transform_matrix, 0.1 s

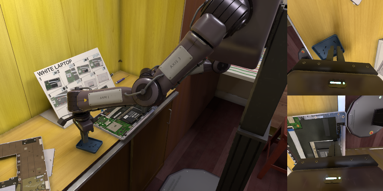R 413 32 787, 0 1 -100, -100 2 0, 1. L 516 375 789, 0 0 -100, 94 -35 0, 9. Base. Camera -65 881 1501, 42 -73 -54, -85 -52 5
right matrix: -0.017 -1.000 0.001 0.413 -1.000 0.017 0.007 0.032 -0.007 -0.001 -1.000 0.787; gripper: 0.001
left matrix: 0.347 0.938 -0.001 0.516 0.938 -0.347 -0.001 0.375 -0.001 -0.001 -1.000 0.789; gripper: 0.009
base: 0.000 0.000 0.000

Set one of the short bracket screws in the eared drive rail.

right matrix: -0.017 -1.000 0.001 0.413 -1.000 0.017 0.005 0.032 -0.005 -0.001 -1.000 0.787; gripper: 0.000
left matrix: 0.351 0.936 -0.002 0.516 0.936 -0.351 -0.001 0.375 -0.002 -0.001 -1.000 0.787; gripper: 0.010
